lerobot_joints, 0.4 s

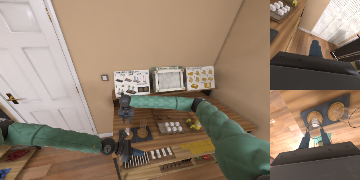R joints 68 38 -81 116 72 -93 85, 650 -69 208, 0 0 -100, -15 -99 0, 36. L joints 77 35 -118 130 -76 2 -28, 406 -122 192, -23 -91 -34, -94 12 31, 0. Torso joints 859. Base. Camera 153 -21 802, 83 -19 -52, -22 -97 0
{"right_j1.pos": 68.2, "right_j2.pos": 37.9, "right_j3.pos": -81.4, "right_j4.pos": 116.4, "right_j5.pos": 71.8, "right_j6.pos": -92.9, "right_j7.pos": 85.4, "right_grip.pos": 33, "left_j1.pos": 76.9, "left_j2.pos": 35.4, "left_j3.pos": -118.0, "left_j4.pos": 129.7, "left_j5.pos": -76.1, "left_j6.pos": 2.1, "left_j7.pos": -28.2, "left_grip.pos": 0, "t1.pos": 859.3, "forward.pos": 0.0, "left.pos": 0.0, "turn_left.pos": 0.0}

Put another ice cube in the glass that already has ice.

{"right_j1.pos": 68.4, "right_j2.pos": 42.0, "right_j3.pos": -80.8, "right_j4.pos": 120.6, "right_j5.pos": 72.9, "right_j6.pos": -93.2, "right_j7.pos": 85.5, "right_grip.pos": 40, "left_j1.pos": 77.5, "left_j2.pos": 35.2, "left_j3.pos": -118.5, "left_j4.pos": 129.7, "left_j5.pos": -76.1, "left_j6.pos": 1.6, "left_j7.pos": -27.9, "left_grip.pos": 0, "t1.pos": 858.8, "forward.pos": -0.1, "left.pos": -0.1, "turn_left.pos": -0.1}
